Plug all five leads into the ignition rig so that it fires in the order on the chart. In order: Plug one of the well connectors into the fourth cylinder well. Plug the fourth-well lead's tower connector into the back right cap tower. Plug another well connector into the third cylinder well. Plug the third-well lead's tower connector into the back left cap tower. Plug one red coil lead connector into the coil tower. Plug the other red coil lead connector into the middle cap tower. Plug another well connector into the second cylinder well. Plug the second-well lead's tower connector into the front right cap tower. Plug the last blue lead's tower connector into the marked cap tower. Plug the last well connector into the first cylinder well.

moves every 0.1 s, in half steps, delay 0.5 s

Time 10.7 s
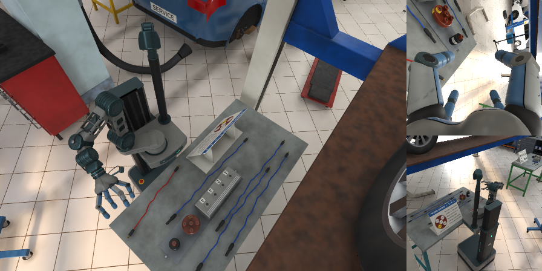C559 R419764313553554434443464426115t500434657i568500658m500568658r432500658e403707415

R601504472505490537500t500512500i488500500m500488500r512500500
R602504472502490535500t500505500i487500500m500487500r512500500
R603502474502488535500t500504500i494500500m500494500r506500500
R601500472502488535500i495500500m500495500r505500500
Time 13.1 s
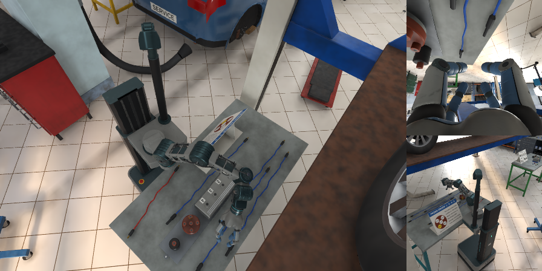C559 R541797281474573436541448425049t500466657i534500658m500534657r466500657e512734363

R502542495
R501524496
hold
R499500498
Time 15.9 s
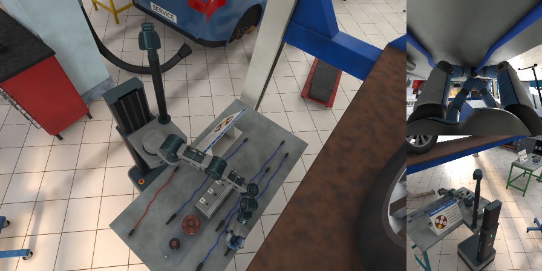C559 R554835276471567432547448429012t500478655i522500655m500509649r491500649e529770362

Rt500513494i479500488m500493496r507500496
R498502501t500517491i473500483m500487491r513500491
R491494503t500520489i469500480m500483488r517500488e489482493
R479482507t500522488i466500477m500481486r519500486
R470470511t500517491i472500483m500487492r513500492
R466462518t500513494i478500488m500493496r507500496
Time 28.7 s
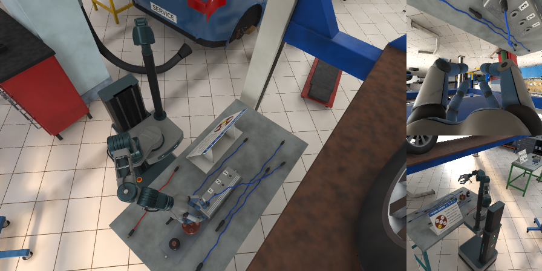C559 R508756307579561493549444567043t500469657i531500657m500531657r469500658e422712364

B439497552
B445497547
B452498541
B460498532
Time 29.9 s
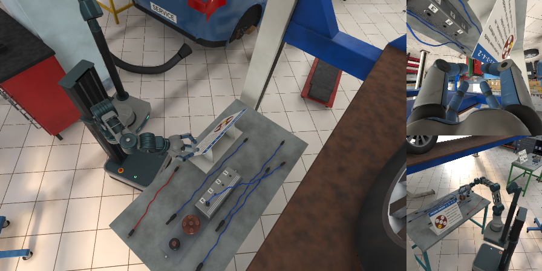C559 R498755384576561522521444580043t500469657i531500657m500531657r469500658e396712407

R505502502 B554502533
B559502535
B563502537
B565502537
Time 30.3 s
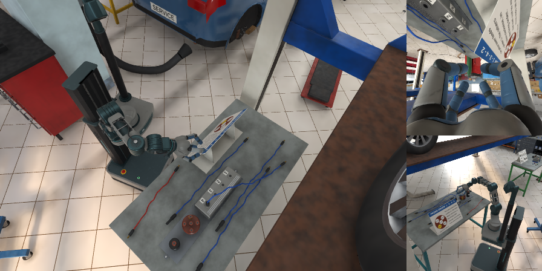C559 R509755384575561525519444581043t500469657i531500657m500531657r469500658e404712405

B565502538
B563502536
B559502534
B553502531
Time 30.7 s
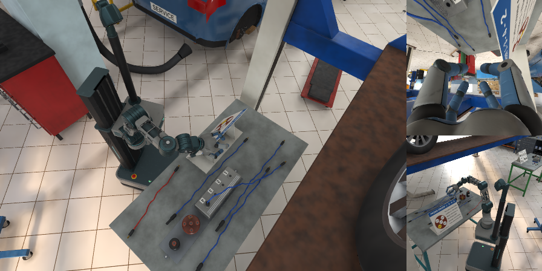C559 R541756390572561532511444582043t500469657i531500657m500531657r469500658e432712400

B545502526
B536501519
B527501513
R497498497 B516501508
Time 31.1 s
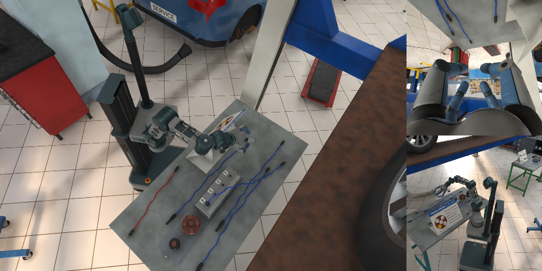C559 R576756400568561540501444583043t500469657i531500657m500531657r469500658e467712398

hold
hold
R496498499
hold
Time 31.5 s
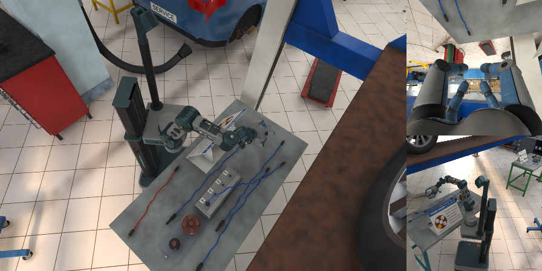C559 R598756409565561545495444583043t500469657i531500657m500531657r469500658e492712399

hold
hold
R504488494
R513482489499502498500
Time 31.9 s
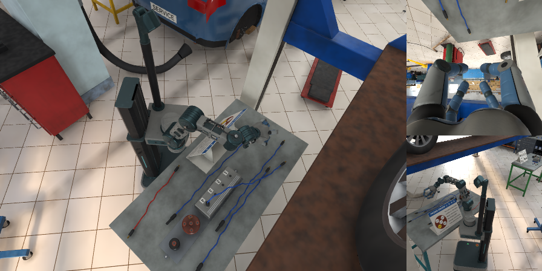C559 R601755410564561546494444583043t500469657i531500657m500531657r469500658e497712399

R524500491498506494500
R536524494497512491500
R545548495493514487500
R552566492491516486500
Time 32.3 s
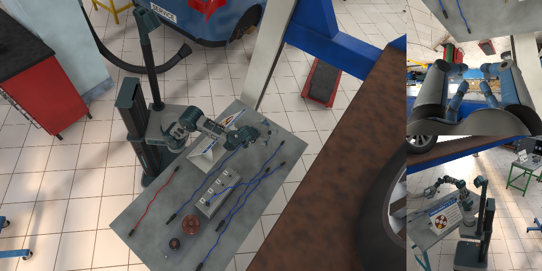C559 R601755410564561546494444583043t500469657i531500657m500531657r469500658e497712399

R564582488493516486500
R573592484493516487500
R579600482494516489500
R579600482494514489500
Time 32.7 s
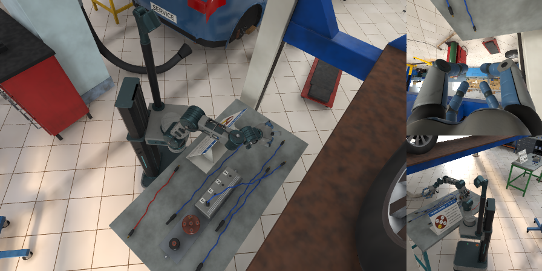C559 R607757408570559541496446584043t500469657i531500657m500531657r469500658e498713400

R577600483495514491500
R576600481497516492500
R575602484500518494500
R571602485501518497500
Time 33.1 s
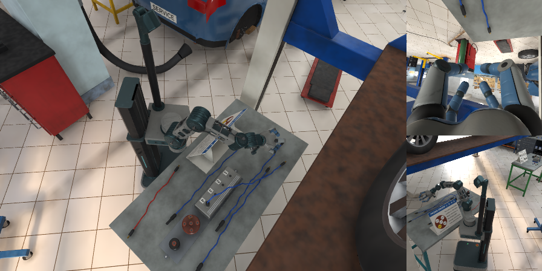C559 R622774406578554531500450586043t500469657i531500657m500531657r469500658e505715401

R556598491507514508500
R540590494512512517500
R524578496514508522500
R513564500514502522500
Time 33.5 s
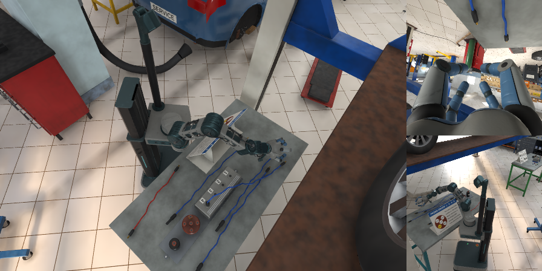C559 R638795402584550522506451587043t500469657i531500657m500531657r469500658e522725399

R506550500510500516500
R502540499
R501522502501500502500e501518497
hold
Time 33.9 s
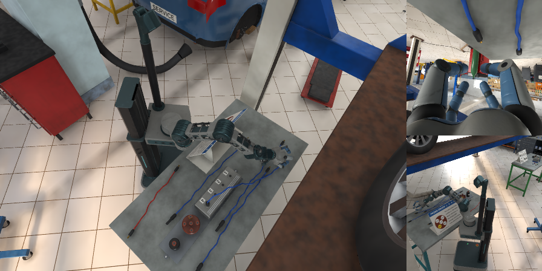C559 R649815400582555518518447583043t500469657i531500657m500531657r469500658e538738399

hold
R500500500
R500502500
R500510500
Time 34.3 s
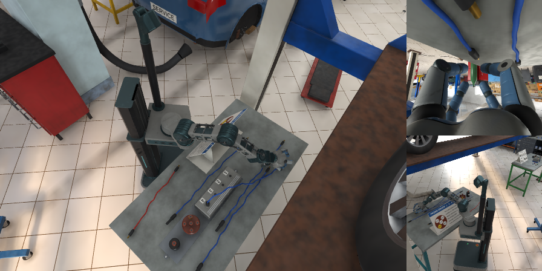C559 R650825400576561521523444580043t500469657i531500657m500531657r469500658e544745398

R500520500498502501500
R500530500
R500534500
R500528500
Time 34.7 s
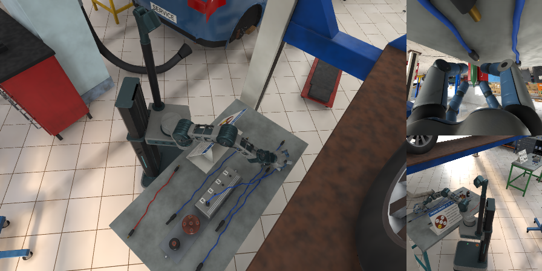C559 R650826400576561521523444580043t500469657i531500657m500531657r469500658e543747398

R500522500
R500512500
hold
Rt500498501i502500501
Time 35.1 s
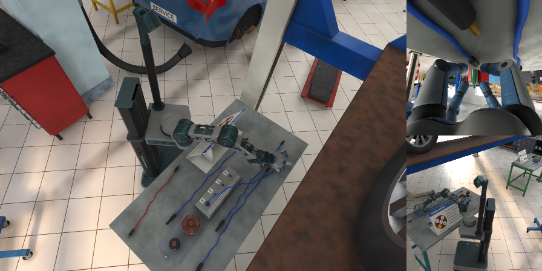C559 R650831400576562520524445580043t500469657i531500657m500531657r469500658e544748398

hold
Rt500504501i497500501m500495500r506500500
R501508502t500511501i490500501m500489500r512500500
R501510502t500511500i490500501m500489500r512500500
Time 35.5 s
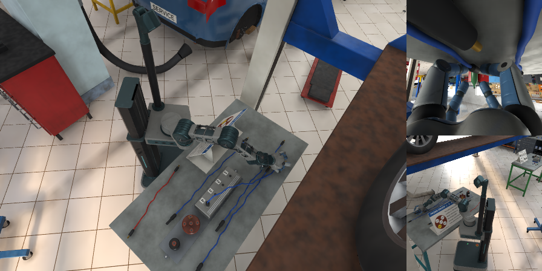C559 R650834400576561520524445580042t500470657i530500656m500531657r469500658e545751398

R501508502t500504498i495500498m500494498r507500497
R500510500t500513491i480500488m500482489r519500488
Rt500522485i468500477m500470479r530500478
R499508498t500524485i465500475m500471478r529500478
Rm500478484r521500484
R500506500
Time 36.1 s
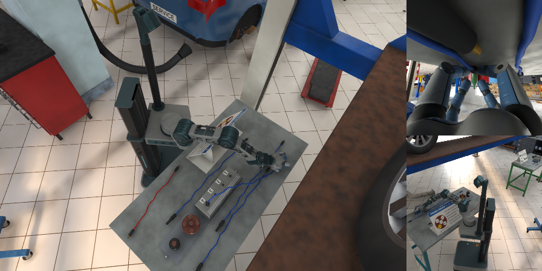C559 R650834400576562520524445580026t500478659i523500658m500523657r478500658e546752398

hold
hold
R491490499503504501500
R482474498504508501500
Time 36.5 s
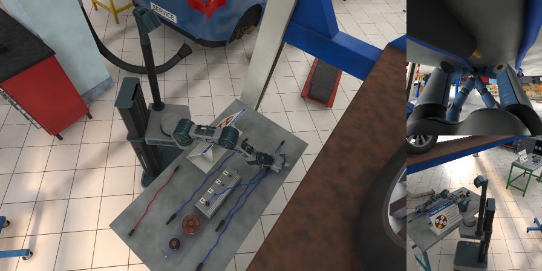C559 R651835400576561520524445580011t500480655i520500655m500510650r492500649e546752398

R476460492513518500500t500521489i469500479m500481487r518500488
R471460485520530501500t500515492i476500485m500488492r511500493
R466462476529538503500t500510496i484500491m500496498r503500498
R463458475532542501500t500512494i480500489m500492495r507500496
R459456470535546498500t500516492i476500485m500488492r511500492
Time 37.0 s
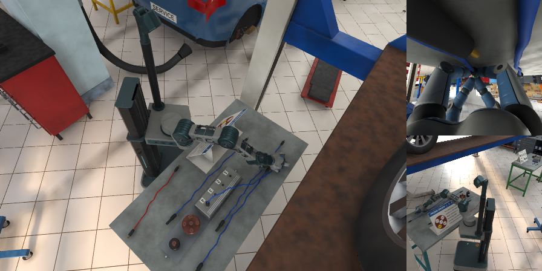C559 R649834400576562519526444579011t500480655i520500655m500510650r492500649e545751398

R460456472537548497500t500519490i472500482m500484489r515500490
R458458471539548497500t500521488i469500479m500481486r518500487
R456458467540548494500t500523486i466500475m500478483r521500484
R450458463540546494500m500478484
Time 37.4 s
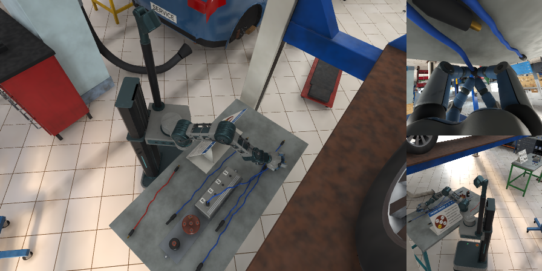C559 R643826396579560512542432561013t500479655i521500655m500511651r491500650e540741399

R445458460540544492500t500522487
R440460456540542492500r520500485
R439462454539540490500
R436464453539540490500
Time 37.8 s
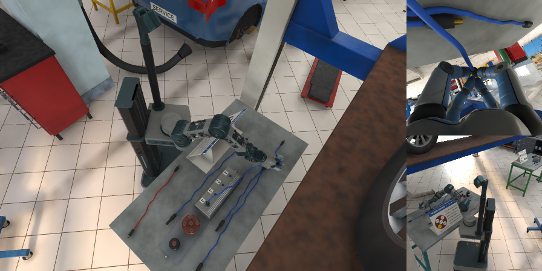C559 R634816389583556499555419522012t500480655i520500655m500510650r492500649e532730401

R432464452537540491500
R429464451537538491500
R429464449536536489500
R428466447536536489500
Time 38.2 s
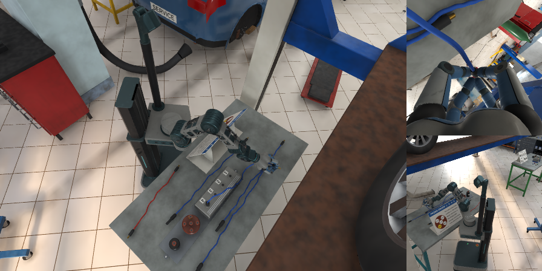C559 R622807380584553488550416480011t500480655i520500655m500510650r493500649e522721402

R425466446536536489500
R424466447536536487500
R423466445536534487500e430486502
R423468445536534487500e431490503
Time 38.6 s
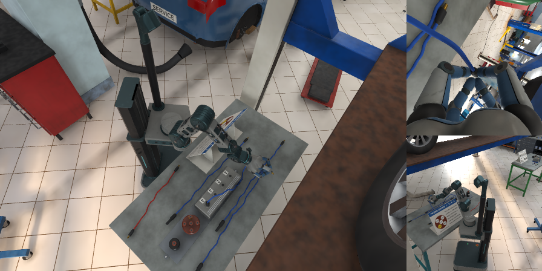C559 R607799369583551479533423445011t500480655i520500655m500510650r493500649e510714402

R420468444536534487500
R420468444534534488500
R420468444534534488500
R420470444534534488500
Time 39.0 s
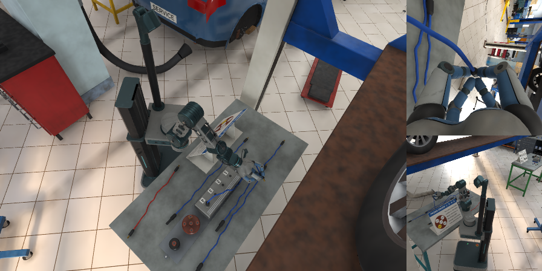C559 R591792358581550470508440421011t500480655i520500655m500510650r493500649e496710403

R420472444534534488500
R420474444533536486500
R421476445533536486500
R421480445533536486500t500522488i466499475
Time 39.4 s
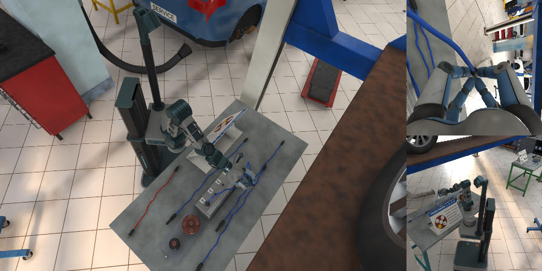C559 R574785345578551463482462409011t500480655i520500655m500510650r493500649e482708405

R423482445533538486500
R424486447535540485500
R424490447533540486500
R424496449533540484500i466499475
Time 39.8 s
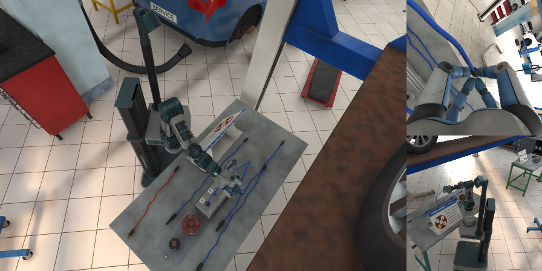C559 R557780333572554457455489411011t500480655i520500655m500510650r493500649e473707408

R425500450533542484500i466499475e483500487
R427506450531544485500i466499475
R428514454531544485500i466499475
R432528459531546485500i466499475
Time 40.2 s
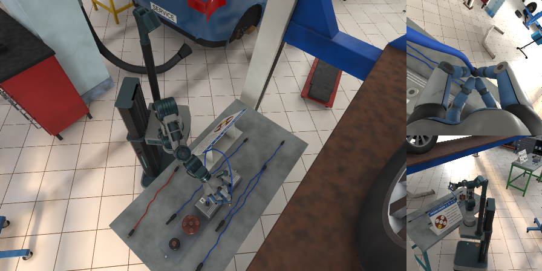C559 R540776322565558452433516428011t500480655i520500655m500510650r493500649e468707409

R435538462528546484500i466499475
R438548465528546484500i466499475
R441556466526546484500i466499475
R446560468524546485500i466499475
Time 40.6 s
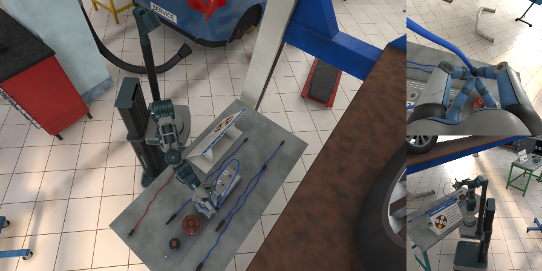C559 R524777311556563447418538458011t500480655i520500655m500510650r493500649e465707406

R447562472522546486500i466498475
R453560481519540489500i465498475
R464558488514530491500i465498475
R481552500507516495500i465498475
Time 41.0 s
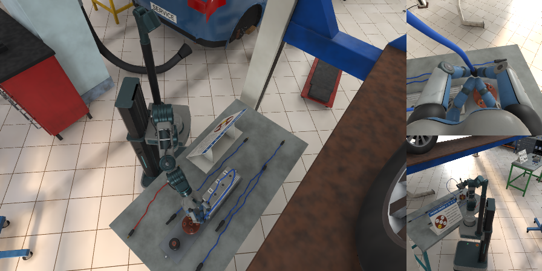C559 R510786303546569444416554497011t500480655i520500655m500510650r493500649e465707401

R493544509i465498475
R499524509t500520490i468498478m500481487r517500488
Rt500514493i475498484m500488492r510500493
Rt500509496i483498490m500495497r503500498
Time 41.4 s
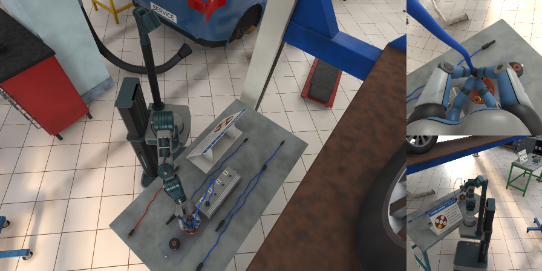C559 R499799297536574443426560530011t500480655i520500655m500510650r493500649e466709393

Rt500507497i486498492m500498499r501500500
Ri485498492
Ri485498492
R500500500t500509497i485498492
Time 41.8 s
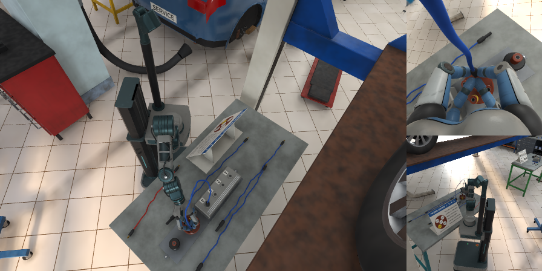C559 R497807298534574443428560535012t500479655i520500655m500510650r493500649e466711388

Ri485497492r503500498
R500504500499500503500i486497492
R501512497495500510500i486497493
R501516497493500511500i486497493
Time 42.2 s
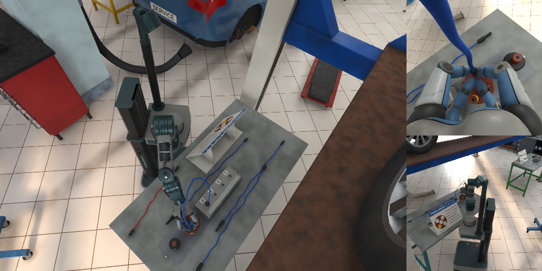C559 R497807298534574443428560535015t500478656i520500655m500512651r491500651e466711388

R502514499t499512495i485497492m500494497r505500498
R500510500t499510495i487497493m500496498r503500498
R498510501t499510495i487497493
R501510502t499510495i487496493
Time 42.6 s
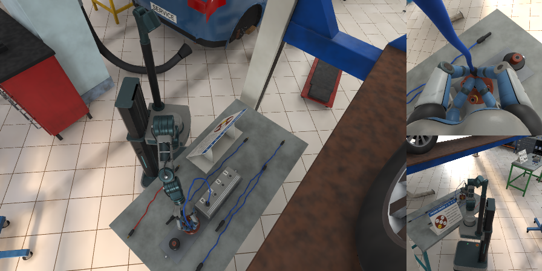C559 R497807298533574442427559534016t500477656i520500654m500512651r491500650e466711388

R501508502t499510496i487496494
R500504500t499510496i487496494
Rt499510496i487496494
R500502500t499512495i485496492m500494497r505500498
